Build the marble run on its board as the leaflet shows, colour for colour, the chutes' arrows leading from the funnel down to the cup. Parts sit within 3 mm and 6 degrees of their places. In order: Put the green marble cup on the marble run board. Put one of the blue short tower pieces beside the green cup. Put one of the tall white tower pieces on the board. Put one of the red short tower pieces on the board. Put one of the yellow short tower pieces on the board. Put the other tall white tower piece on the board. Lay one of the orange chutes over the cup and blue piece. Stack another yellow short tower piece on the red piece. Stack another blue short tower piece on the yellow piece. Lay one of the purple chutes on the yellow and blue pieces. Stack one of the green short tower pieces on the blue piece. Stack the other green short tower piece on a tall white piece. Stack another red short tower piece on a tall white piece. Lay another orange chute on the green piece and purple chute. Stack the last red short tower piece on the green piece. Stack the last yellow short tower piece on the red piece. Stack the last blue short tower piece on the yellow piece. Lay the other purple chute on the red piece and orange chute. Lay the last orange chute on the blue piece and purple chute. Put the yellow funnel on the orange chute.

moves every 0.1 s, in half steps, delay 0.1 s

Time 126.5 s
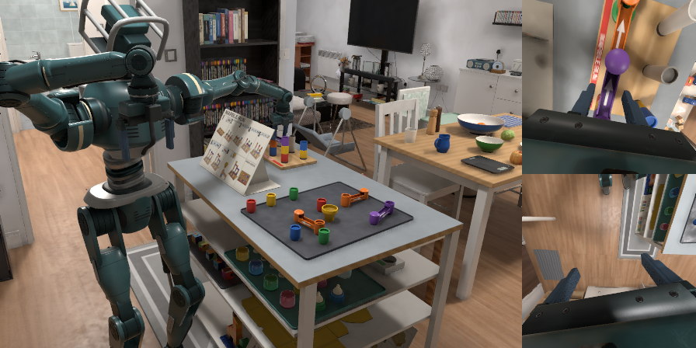C522 R433587505500600501570499571110e359545498 L523657770492599515587499550049e473578714

L535458423494506500500
L547496396489506499500
L552522383487506500500
L552530383489506498500
L551534382487508498500
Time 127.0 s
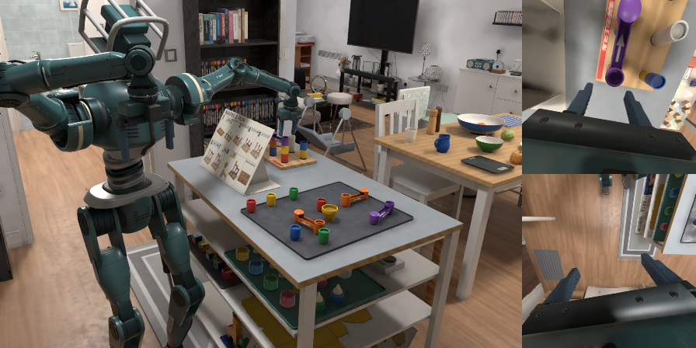C522 R433587504500600501570499571110e359545498 L534652746493599508589503545057e473572713

L549532382487508498500
L546530379487508498500
L542528380484508497500
L539526377484508497500
L534524377484510497500
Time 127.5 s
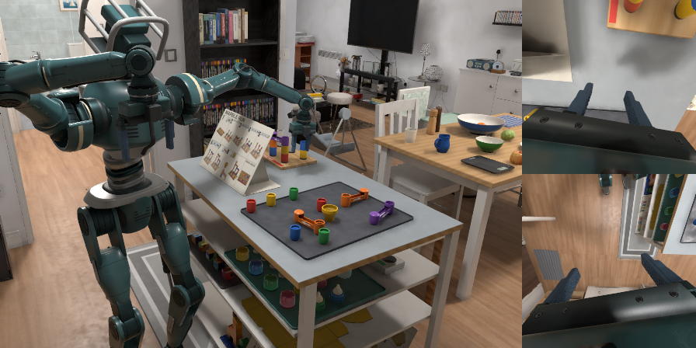C522 R433587504500600501570499571110e359545498 L547660713496600495592506538057e481577709

L530520376484510497500
L527516373484508495500
L522514370484510495500
L516512372484510495500
L511508370484510497500
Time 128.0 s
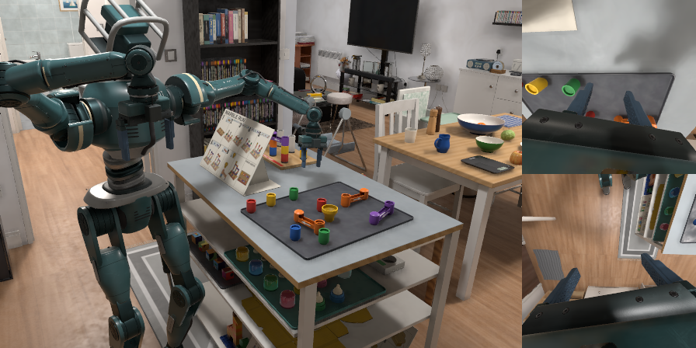C522 R433587504500600501570499571110e359545498 L554665678498598481596507528057e488583704

L507504371484508495500
L502502368485508494500
L501502371485510494500
L498500370485510494500
L497500372485508494500
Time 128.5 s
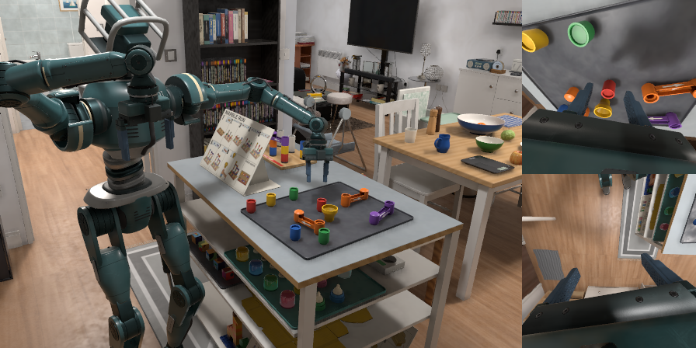C522 R433587504500600501570499571110e359545498 L556666642500595468598506519057e496589696

L496500370485506494500
L496500370488506496500e531520449
L498498370488508496500e533522440
L498498370487506494500
L495502373490506495500
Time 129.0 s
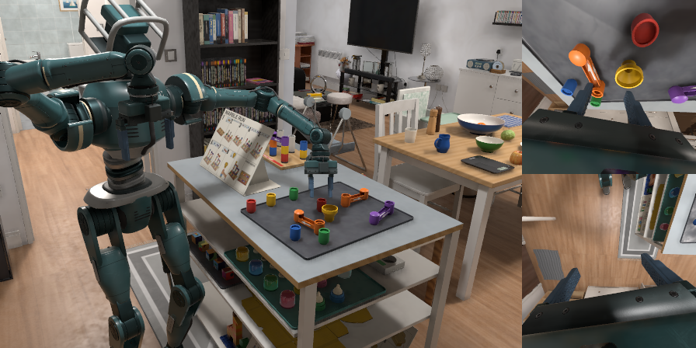C522 R433587504500600501570499571110e359545498 L555665607502590457599503511057e504596681

L497502372492506494500
L497510385492504496500
L497520402493502498500
L499528439
L501530470499500498500
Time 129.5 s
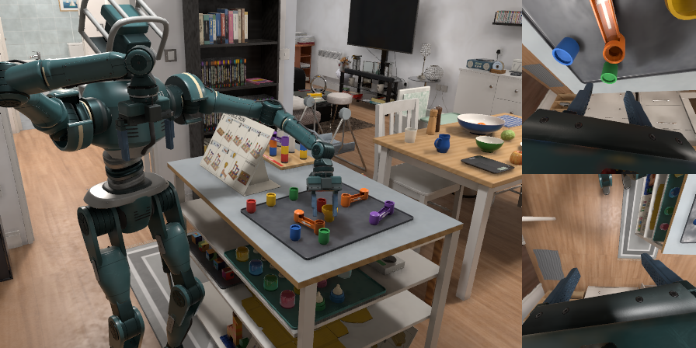C522 R433587504500600501570499571110e359545498 L554668576503587450600501507057e509604661

L501520491
L499510496
hold
hold
hold
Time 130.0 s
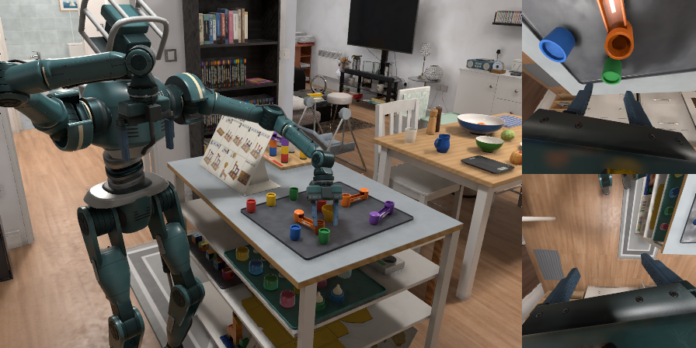C522 R433587504500600501570499571110e359545498 L554672574503587450600500507057e509605659

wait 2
L501518502e501500496
L501536502
L500546500
L498548501
L500538500
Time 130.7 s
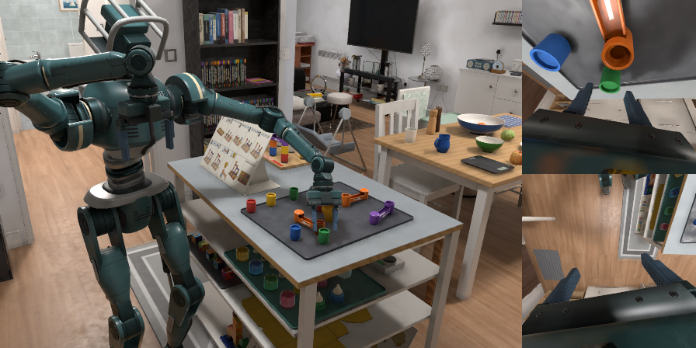C522 R433587504500600501570499571110e359545498 L554679574503587450600500507057e509607658

L500526500
hold
hold
L501500502
L501500502500500500468
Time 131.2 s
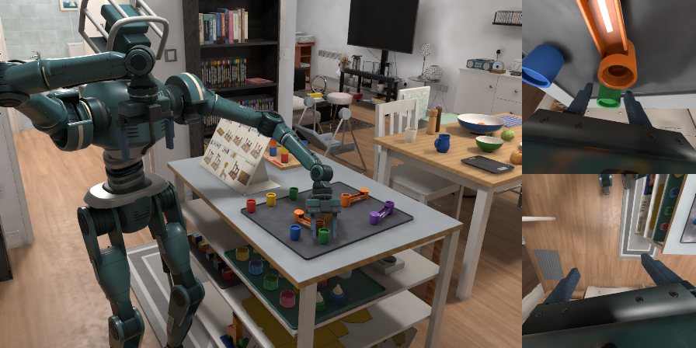C522 R433587504500600501570499571110e359545498 L554685574503587450600500507057e508610656

hold
hold
hold
hold
hold
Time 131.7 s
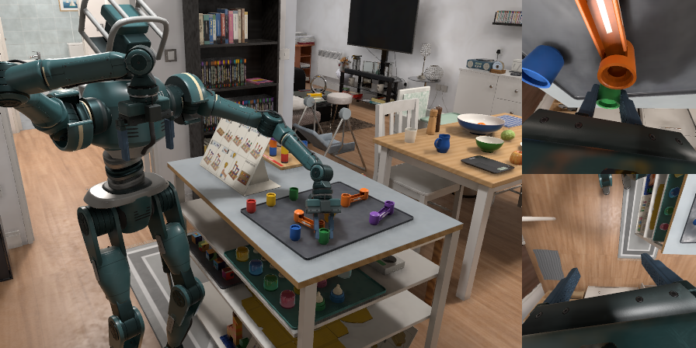C522 R433587504500600501570499571110e359545498 L554685574503587450600500507035e508610656

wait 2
L502476499
L501448504
L502426525503492503500
L501422554506482506500
L503444590510474509500
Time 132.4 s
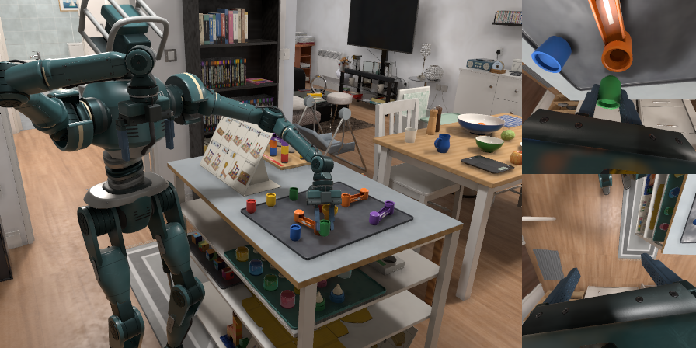C522 R433587504500600501570499571110e359545498 L555673578505588452599501512035e509603665

L504470619510470511500e484456584
L505488633512466511500
L505496635512462511500
L504500638515458512500
L505500633514456510500
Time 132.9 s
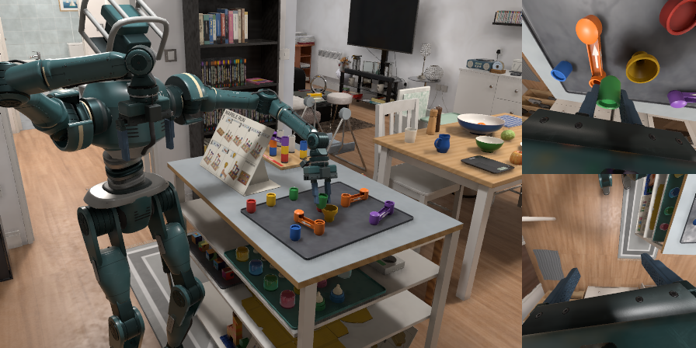C522 R433587504500600501570499571110e359545498 L556666611510593463590508543035e502593687

L506502637513452508500
L506500637513450508500
L505498633515448506500
L505498635514446504500
L506498637513446500500
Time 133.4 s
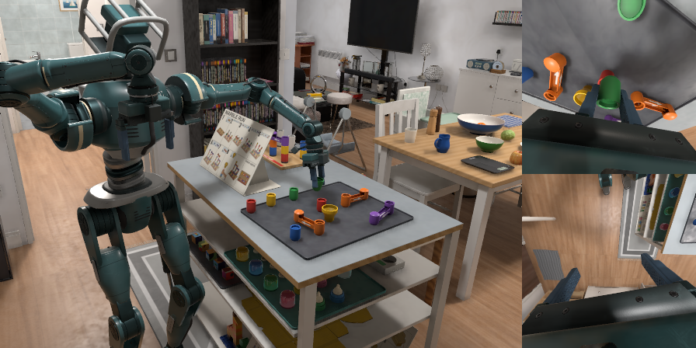C522 R433587504500600501570499571110e359545498 L557666649516597482559506580035e491585701

L505496635512446498500
L503492634511444496500
L504490636511444494500e463482529
L502486637510446492500e466480524
L500484633509446490500e468476519
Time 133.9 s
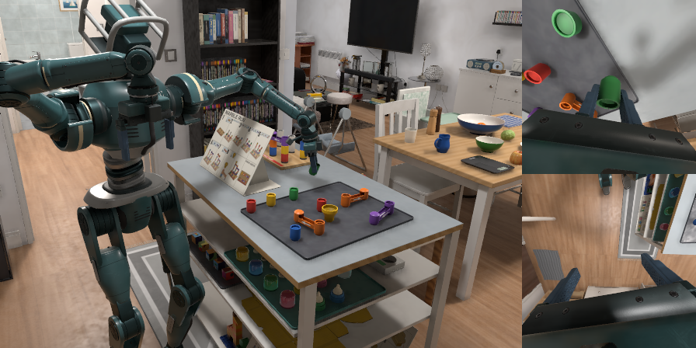C522 R433587504500600501570499571110e359545498 L558664686523597502510496599035e481578709

L499480635508446487500e470480518
L501478635506450485500
L499474635506452485500
L497472634506454485500
L496468632505458484500
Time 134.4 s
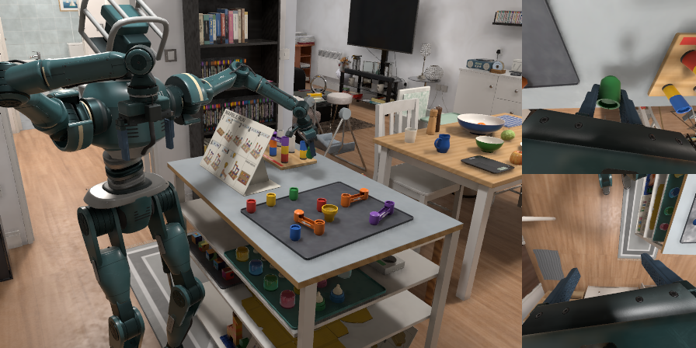C522 R433587505500600501570499571110e359545498 L557659723529594520462492592035e474573713

L495468630504462482500
L496466632503464484500
L496470626503468484500
L496480620504474486500
L495492605503482491500
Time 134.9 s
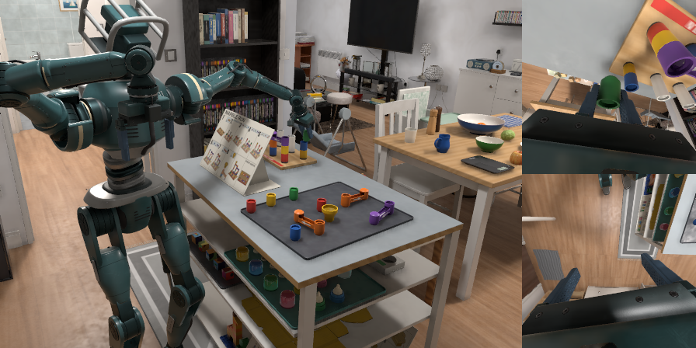C522 R433587504500600501570499571110e359545498 L555650759534588534432498573035e473576714

L496510571501490496500
L499522534
L502518512502500499500
L501508504
hold
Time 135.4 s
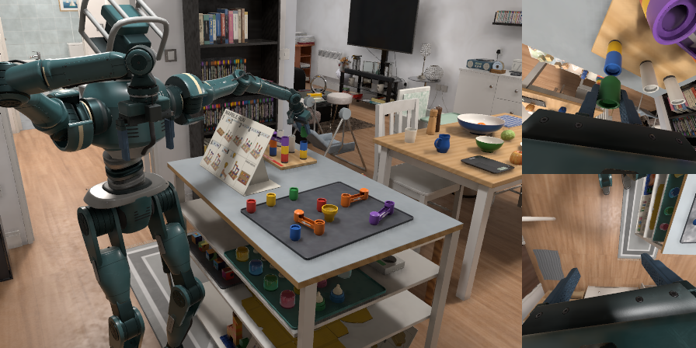C522 R433587504500600501570499571110e359545498 L555653773534587537427500569035e477583712

hold
hold
L500512500498500501500
L501524502497500499500
L503528501497500499500
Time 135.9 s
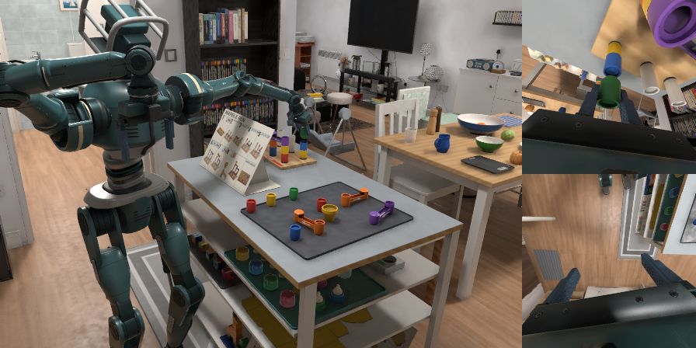C522 R433587504500600501570499571110e359545498 L555656773535587536427501569035e478584712

L502526499
L500520500
L500516500
L500512500
L500506500
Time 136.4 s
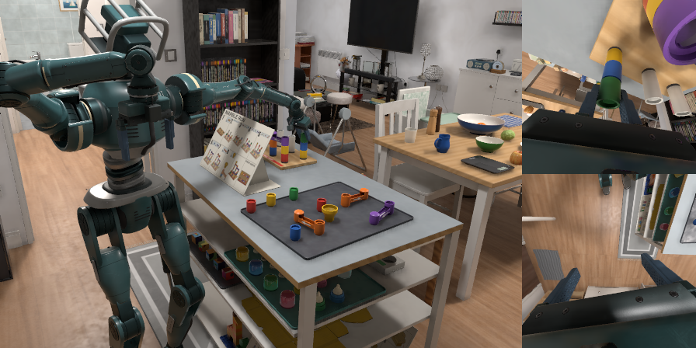C522 R433587504500600501570499571110e359545498 L555661773535587535427501569035e480588710

hold
hold
hold
L500502500500500500521
hold
hold
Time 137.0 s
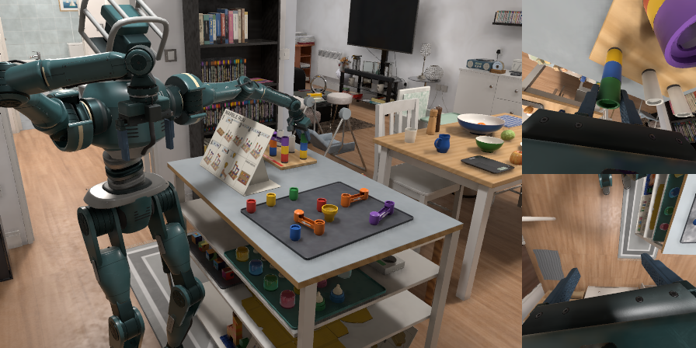C522 R433587504500600501570499571110e359545498 L555662773535587535427501569046e480588710

hold
hold
hold
L500488500
L498464501
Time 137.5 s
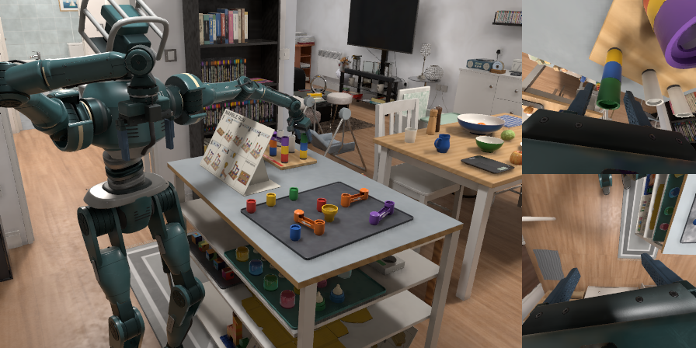C522 R433587504500600501570499571110e359545498 L555661773535587535427501569056e480588710

L498446488501502502500
L506442460499508503500
L512446435499514503500
L517468406499520503500
L521494379497524503500
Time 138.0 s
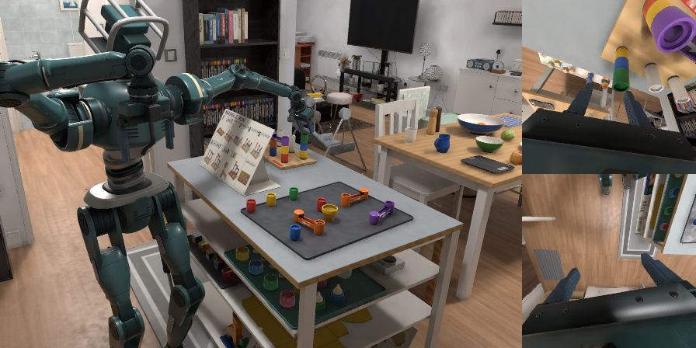C522 R433587504500600501570499571110e359545498 L557647759536588532434500575056e472575715

L522510366497526503500
L522516364497530503500
L521518362496532501500
L519518363496534501500
L513520363498536501500e511508496
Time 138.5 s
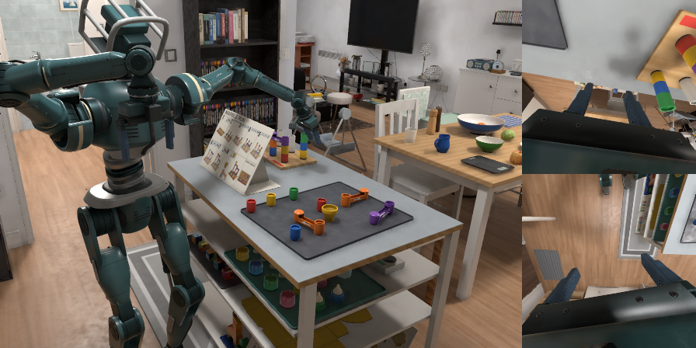C522 R433587504500600501570499571110e359545498 L563651722541589519458500591056e472570714

L507520365498536501500e511512496
L496520364497534499500
L486520363499534498500
L467518372499534496500
L447522381499532496500
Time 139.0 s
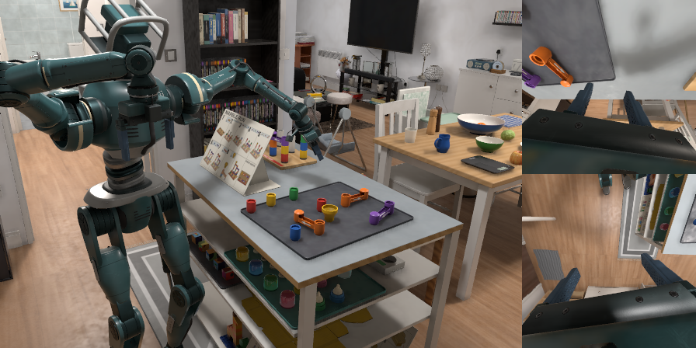C522 R433587504500600501570499571110e359545498 L560656685546589504490501599056e475572712

L425524397501528496500
L410526408501524496500e489498506
L411538424499520496500e495508504
L425548439499516498500e506516500
L454550463
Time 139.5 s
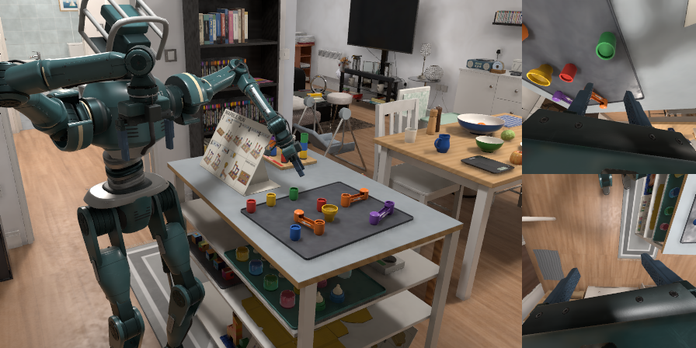C522 R433587504500600501570499571110e359545498 L539665662550587495511500599056e475573713

L482542485500502500500
L495526497
L497512499
hold
hold
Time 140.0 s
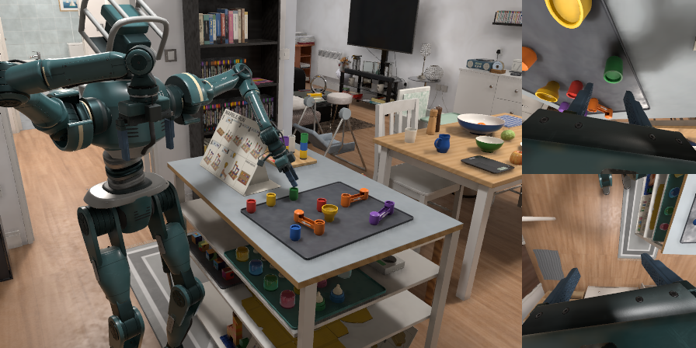C522 R433587504500600501570499571110e359545498 L536672660550587494512500599056e478576711

hold
L499520503
L499540503
L498552501
L499552503
L498540501
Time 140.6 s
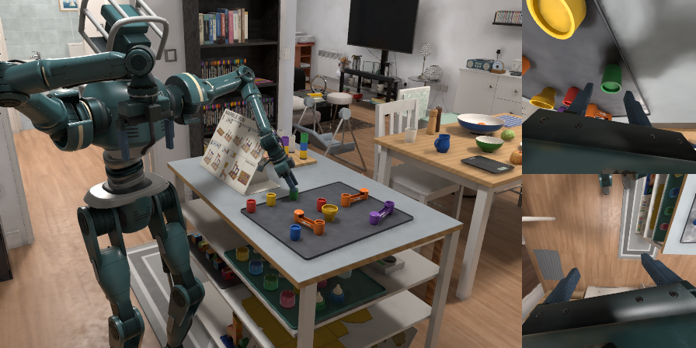C522 R433587504500600501570499571110e359545498 L536680660549587494512500599056e483580708

L500526500
L500514500
hold
hold
L500498500500500500468
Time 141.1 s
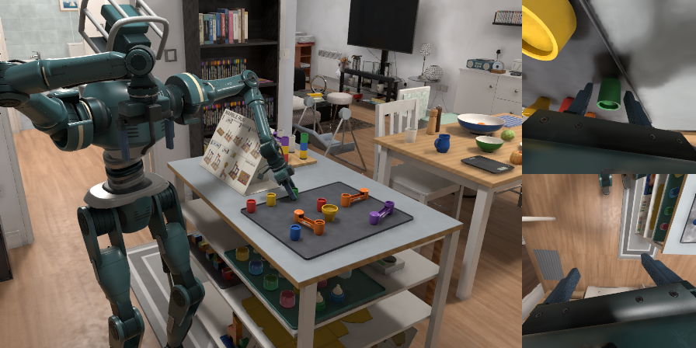C522 R433587504500600501570499571110e359545498 L536686660550587494512500599056e485582707

hold
hold
hold
hold
hold
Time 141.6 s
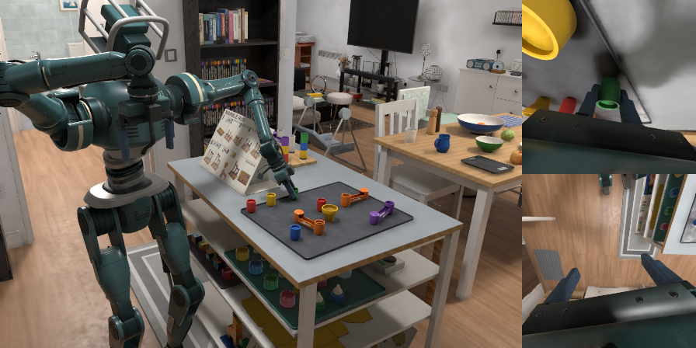C522 R433587504500600501570499571110e359545498 L536685660550587494512500599035e485581707

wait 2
L500476500
L500448500
L501418502500496500500
L504394505500494500500
L508380510500492500500e439458531
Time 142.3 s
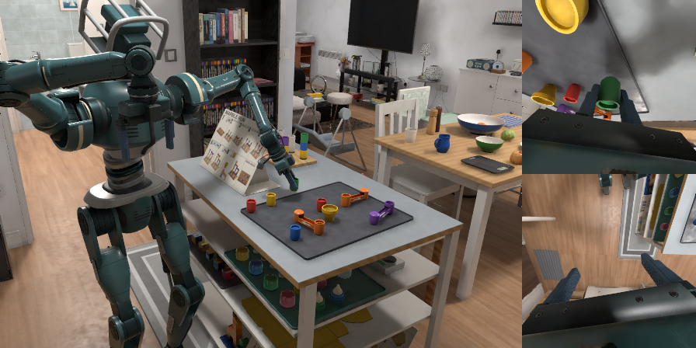C522 R433587504500600501570499571110e359545498 L536668661550587495510500600035e476574712

L513376519500490500500
L523378530501488502500
L532388544501486502500
L548412566500486500500
L561436587500486500500e477494508
